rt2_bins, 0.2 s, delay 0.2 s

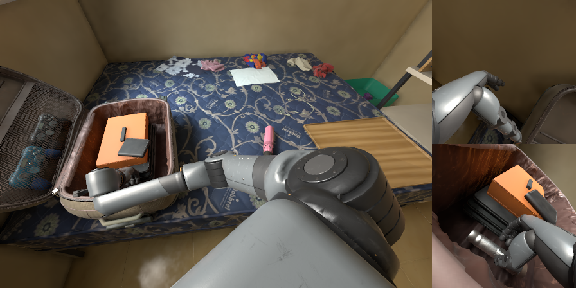R 573 45 81, -10 4 -99, 89 -44 -11, 31, tips 17 21 123, 26 70 125, 6 68 124, -15 69 120. L 554 469 334, 90 -13 -41, 4 -92 39, 96, tips 17 13 122, 29 -106 123, 6 -107 125, -18 -107 121. Base. Head -38 50. Camera 110 -47 722, 51 -40 -76, -62 -79 0

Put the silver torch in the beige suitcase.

0 128 128 158 128 129 128 135 128 128 128 128 128 128 128 127 129 128 128 128 128 128 128 128 128 128 0 128 128 128 128 128 128 128 128 128 128 128 128 128 128 128 128 128
